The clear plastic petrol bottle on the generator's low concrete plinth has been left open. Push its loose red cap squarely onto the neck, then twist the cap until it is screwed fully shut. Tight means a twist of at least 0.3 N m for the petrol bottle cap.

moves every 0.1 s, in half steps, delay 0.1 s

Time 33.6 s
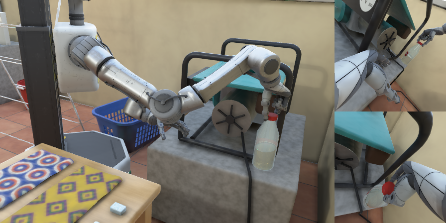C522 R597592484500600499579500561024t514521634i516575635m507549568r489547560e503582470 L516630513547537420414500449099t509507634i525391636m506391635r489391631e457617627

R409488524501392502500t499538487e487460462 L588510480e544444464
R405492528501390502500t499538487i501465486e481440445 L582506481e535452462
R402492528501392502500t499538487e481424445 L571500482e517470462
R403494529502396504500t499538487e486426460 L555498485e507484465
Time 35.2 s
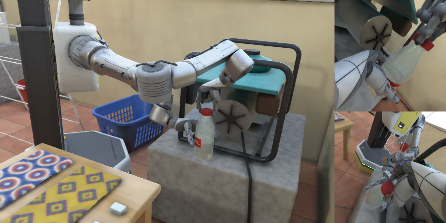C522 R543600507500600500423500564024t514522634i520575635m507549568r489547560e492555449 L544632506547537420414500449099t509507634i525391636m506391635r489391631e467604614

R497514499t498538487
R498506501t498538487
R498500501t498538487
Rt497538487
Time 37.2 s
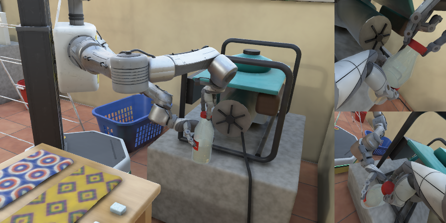C522 R543603507500600499499501600024t514521634i520575635m507549568r489547560e476545437 L543632505547537420414500449074t511498634i525408636m506406635r489405631e466604613

R498502501501592497500t496538487 Lt500492501i500503500m500502500r500501500
R498500501501586497500t496538487 Lt501477499i499510499m500506499r500503500
R497502504501582497500t495538487 Lt502464496i499517498m500510498r500505500
R496502505502580499500t495538487 Lt502462495i499520497m500510498r500505500
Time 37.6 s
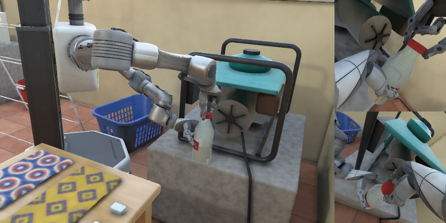C522 R544603506499600498560502580024t514521634i520575635m507549568r489547560e465530433 L543632505547537420414500449070t511495634i525410636m506408635r489406631e466604613

R496502505502582499500t495538487 Lt503462494i499522497m500512498r500506500
R497504504501590497500t495538487 Lt502462494
R499504503500592496500t495538487 Lt502462494
R498504501501580497500t495538487 Lt502462494i498521497
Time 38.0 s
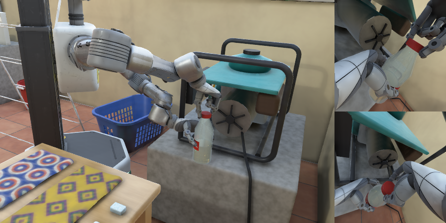C522 R543603507499600499597501525024t514521634i521574635m507549568r489547560e465534432 L543632505547537420414500449067t511493634i525411635m507409635r489408631e466604613

R498506501501564497500t495538487 Lt502463494
R498506501499550498500t495538487 Lt502463494m499512498r500505500
R497506499498540501500t495538487 Lt502463494
R497506499498532501500t495539487 Lt502463494
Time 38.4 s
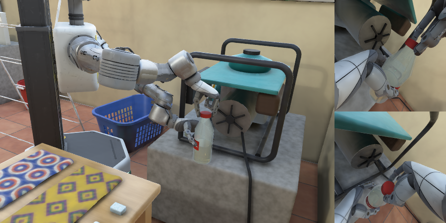C522 R543603507500600500599500489024t514521634i522574635m507549568r489547560e470544434 L543632505546537419413500450067t511493634i525411635m507409635r489408632e467604613

R497506499500528500500t495539487 Lt502463494
R498506501500524500500t495539487 Lt502463494
R498506501498518501500t495539487 Lt502463494
R498506501498512501500t495538487 Lt502463494
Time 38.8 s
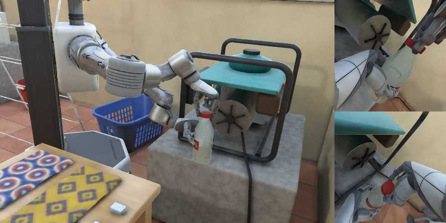C522 R543603507500600500597500475024t514521634i522574635m507549568r489547560e474548435 L543632505546537419413500451067t511493634i525411635m507409635r489408632e467604614

Rt495538487 Lt502463494
Rt495538487i499467486 Lt502463494
Rt495538487 Lt502463494
R497506499500504500500t495539487i498468487 Lt501475498i499514499m500508499r500503500
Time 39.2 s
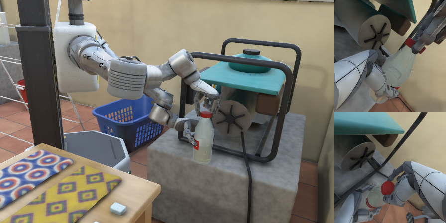C522 R543603507500600499597500474023t514521634i525573635m507549568r489547560e474549435 L543632505546537419413500451067t511493634i525411635m507409635r489408632e467604614

R498506501500498500500t495539486i495469487 Lt500494500i500503500m500502500r500501500
R498506501501492502500t496539487i498467487 Lt500501500i500499500m500499500r500499500
R497504499500490500500t496539487i505465485
R497502499500490500500t495539487 Lt500501500i500498500m500498500r500499500
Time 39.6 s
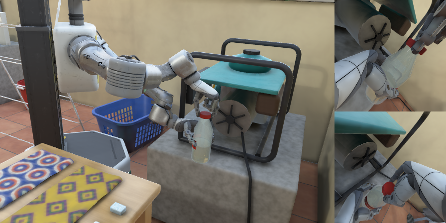C522 R543603507500600500598500478024t514520634i518574635m507549568r489547560e473548435 L543632505546537420413500450069t511494634i526410635m507408635r489407632e467604613

R498502501500490500500t495540486i504465485 Lt500501500i500498500r500499500
R500498500500490500500t495540486 Lt500503500i500496500m500496500r500496500
R500482500t495540486 Lt499506500i500491500m500493500r500492500
R501468497499496498500t494539487 Lt499508500i499489500m500491500r500490500
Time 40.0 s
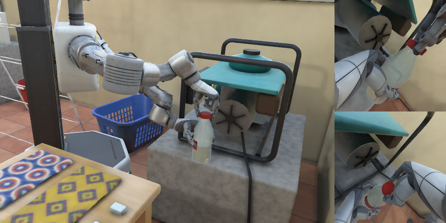C522 R543603506499600500599501485024t514521634i518574635m507549568r489547560e471546434 L543632505547537420414500449076t511497634i526406636m507404636r489404632e466604613

R505462493499494498500t494539487 Lt499508500i499489500m500490500r500490500
R513468486500488500500t494539486 Lt499507500i500490500m500490500r500490500
R525474478500482500500t493539486 Li500493500
R535476471500476500500t493539486 L496498502
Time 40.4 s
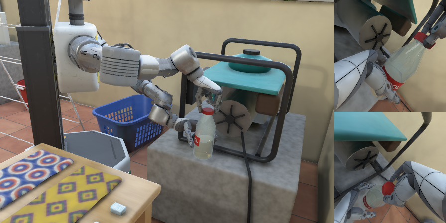C522 R546598504499600499600501491024t514521634i518574635m507549568r489547560e469540433 L543632505547537420414500449101t509508634i525391636m507392636r489390632e466604613

R546476467502476499500t493539487 L486496507
R558476464502476499500t493539487 L475496513
R572478461501478497500t492539487 L465496520
R580480459499480498500t492539486 L455494523
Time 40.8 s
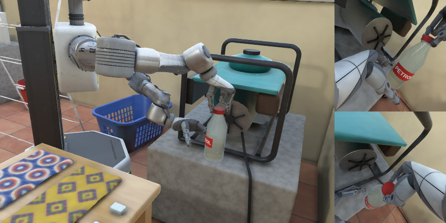C522 R559594496499600500599501511024t514521634i518574635m507549568r489547560e467535433 L539632508547537420414500449103t509509633i525389635m507390636r489389632e466606617

R585486464499484498500t492539486 L442490523e498510535
R587490467499488498500t491539486 L435490522e499506534
R590494470499494498500t491539486 L434490520
R592496473499498498500t491539486 L433490518
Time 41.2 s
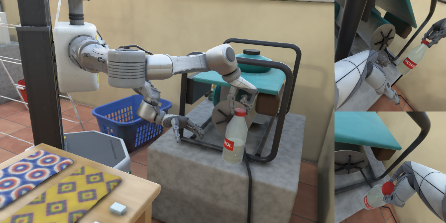C522 R575592490499600500598501520024t514521634i518574635m507549568r489547560e474542436 L528630512547537420414500449103t509509633i525389635m507390636r489389632e465608623

R591496476t491539486 L432490517
R587494478t491539487 L436490515
R579494480t491539487 L450492512
R571498484t491539487e556518548 L466494508
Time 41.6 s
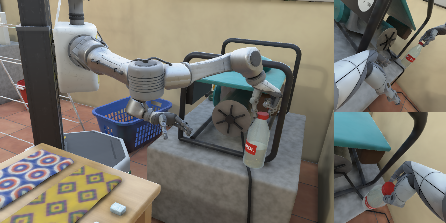C522 R596592484499600500598501521024t514521634i518574635m507549568r489547560e489553446 L514629515547538420414500449103t509509633i525389635m507390636r489389632e461613629

R557504489t491539486 L482496505
R545512491t491539486
R534518492t491539487
R522524495t491539487
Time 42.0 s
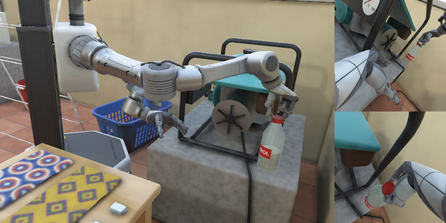C522 R606595482499600500598501520024t514521633i518574635m507549568r489547560e496554452 L512629516547537420414500449103t509509633i525389635m507390636r489389632e461614629

R511530499t491539487
R501530502t491539486
R496526502t491539486
R496514502t491539487
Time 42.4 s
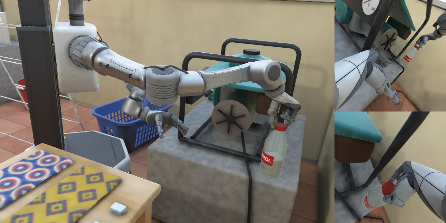C522 R608602481500600500598500520024t514521633i518574635m507549568r489547560e498558455 L512629516547537420414500449103t509509633i525389635m507390636r489389632e461614629

R497504499t491539487
R498500501t491539486
R498500501t491539486
Rt491539486
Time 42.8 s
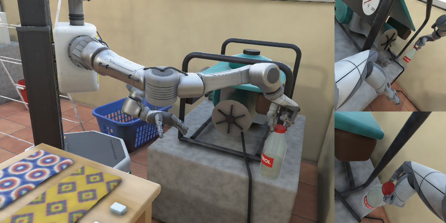C522 R608603481500600500598500520024t514521633i518574635m507549568r489547560e498559455 L512629516547537420414500449103t509509633i525389635m507390636r489389632e461614629

R498496501t491539486
Rt491539487
Rt491539487
Rt491539487
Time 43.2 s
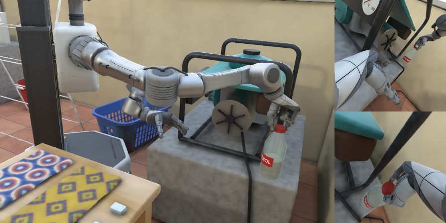C522 R608603481500600500598500520024t514521633i518574635m507549568r489547560e498559455 L512629516547537420414500449103t509509633i525389635m507390636r489389632e461614629

R498494501t491539487
Rt491539487
Rt491539487
Rt491539487
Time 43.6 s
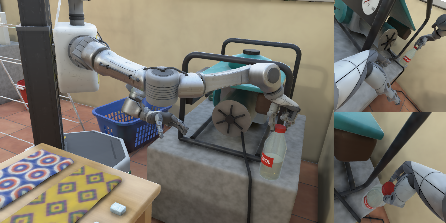C522 R608603481500600500598500520024t514521633i518574635m507549568r489547560e498559455 L512629516547537420414500449103t509509633i525389635m507390636r489389632e461614629

R498498501t494533490i503469488
Rt495514497i501487496
Rt500501500i502500500
Rt500500499i502501500
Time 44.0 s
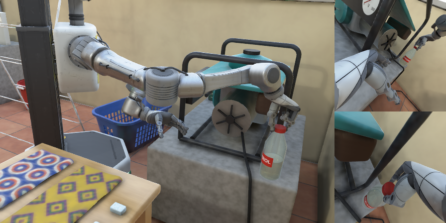C522 R608603481500600500598500520025t514520633i516574635m507549568r489547560e498559455 L512629516547537420414500449103t509509633i525389635m507390636r489389632e461614629

Rt500500499
Rt500499500i501500500
Rt500499500i501502500
Rt499496500i500506500m500499503r500499502
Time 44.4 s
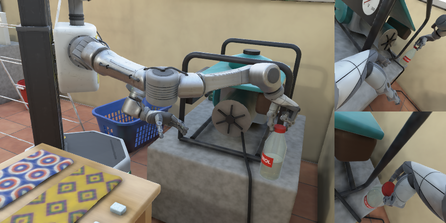C522 R608603481500600500598500520029t513517633i518576635m507549568r489547560e498559455 L512629516547537420414500449103t509509633i525389635m507390636r489389632e461614629

Rt499494500i499510500m500498507r500497506
Rt499494501i498511501m500498508r500497507
R496496502t499497501m500500507r500498507
Ri499504500m500500505r500499505
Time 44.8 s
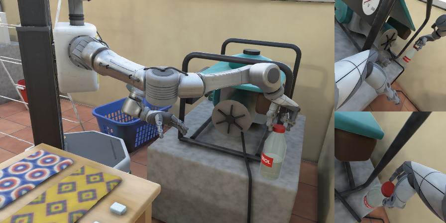C522 R608603481500600500598500520040t512511634i517588636m507546575r489544567e498559455 L512629516547537420414500449103t509509633i525389635m507390636r489389632e461614629

Rt500501500m500500504r500500503
R497488499m500500502
R497476499r500500501
R495460498
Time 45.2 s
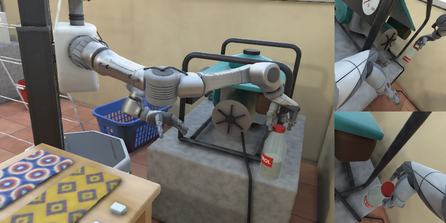C522 R608602481500600500598500520040t512512634i516590635m507547580r489543571e498559455 L512629516547537420414500449103t509509633i525389635m507390636r489389632e461614629

R488448495
R475444486497500490500
R458448479495500478500
R444454470493500468500
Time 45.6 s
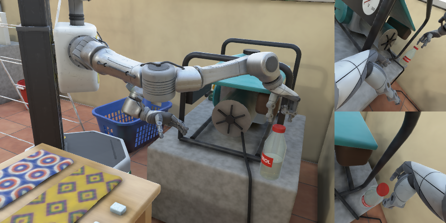C522 R604592478507600498598493520040t512512634i516590635m507547580r489543571e491554448 L512629516547537420414500449103t509509633i525389635m507390636r489389632e461614629

R436458467494500467500
R444466474495498473500
R458476483497498481500 L498498501
R478486491499500489500
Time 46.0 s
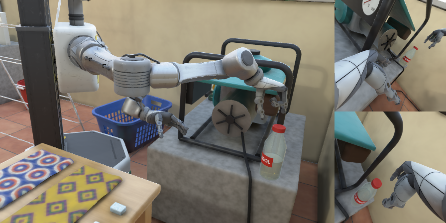C522 R595585473526596494595476521040t512512634i516590635m507547580r489543571e477548437 L512628516547537420414500449103t509509633i525389635m507390636r489389632e461614629

R489494497500500496500
hold
hold
hold
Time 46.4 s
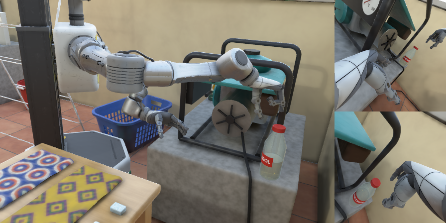C522 R593584472529596494594473521040t512512634i516590635m507547580r489543571e473545435 L512629516547537420414500449103t509509633i525389635m507390636r489389632e461614629

hold
hold
hold
hold
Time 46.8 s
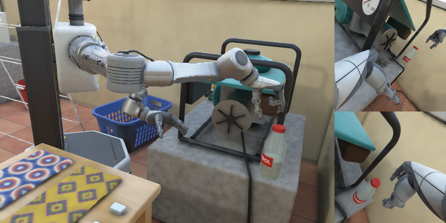C522 R593584472529596494594473521040t512512634i516590635m507547580r489543571e473545435 L512629516547537420414500449103t509509633i525389635m507390636r489389632e461614629

hold
hold
hold
hold
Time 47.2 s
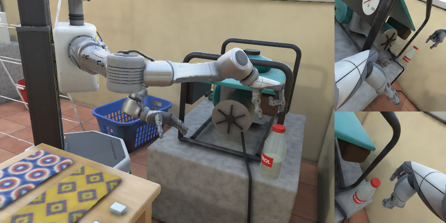C522 R593584472529596494594473521040t512512634i516590635m507547580r489543571e473545435 L512629516547537420414500449103t509509633i525389635m507390636r489389632e461614629

done
